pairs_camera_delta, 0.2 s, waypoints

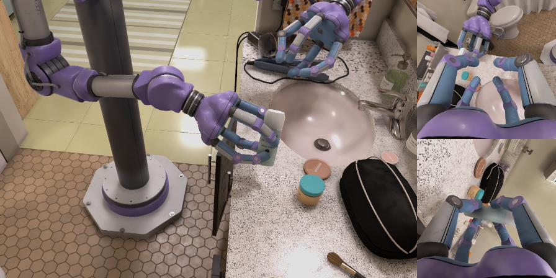R 136 14 803, 87 49 -1, 16 -31 -94, 33, tips 0 -27 178, 26 0 178, 0 26 178, -27 0 178. L 213 -189 879, -64 76 -6, -71 -57 41, 51, tips 0 36 179, 36 0 179, 0 -35 178, -36 0 179. Camera 674, 2 -72 -70

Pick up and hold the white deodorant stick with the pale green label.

R: position x=+3 y=-26 z=+26 rotation rx=-2.8 ry=-8.9 rz=-3.8 grip=-15 thumb thumb_x=+0 thumb_y=+4 thumb_z=-1 index index_x=-5 index_y=+0 index_z=-2 middle middle_x=+0 middle_y=-5 middle_z=-2 ring ring_x=+7 ring_y=-1 ring_z=-3 | L: position x=+0 y=+0 z=+0 grip=+1 thumb thumb_x=+0 thumb_y=+1 thumb_z=+0 index index_x=+0 index_y=+0 index_z=-1 middle middle_x=+0 middle_y=+0 middle_z=+0 ring ring_x=+0 ring_y=+0 ring_z=-1
